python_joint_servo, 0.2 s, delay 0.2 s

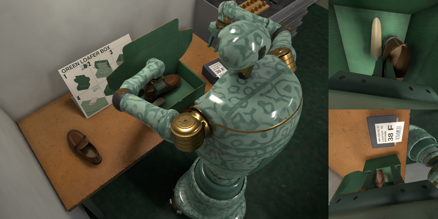R joints 55 60 -39 109 130 -120 -9, 442 -296 241, 0 30 -95, -100 -1 0, 39. L joints 82 17 -100 84 99 -85 -3, 497 49 84, 6 -4 -100, 99 -14 7, 7. Torso joints 335. Base. Camera -212 551 1189, 44 -35 -83, -63 -78 -1
right.servo_j([0.961, 1.051, -0.678, 1.907, 2.271, -2.101, -0.155])
right.gripper.move(0.039)
left.servo_j([1.439, 0.298, -1.738, 1.460, 1.731, -1.488, -0.052])
left.gripper.move(0.007)
torso.move(0.335)
base.move(0.000, 0.000, 0.000)

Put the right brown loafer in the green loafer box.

right.servo_j([0.960, 1.052, -0.677, 1.907, 2.271, -2.100, -0.155])
left.servo_j([1.379, 0.286, -1.742, 1.410, 1.664, -1.432, -0.092])
left.gripper.move(0.000)
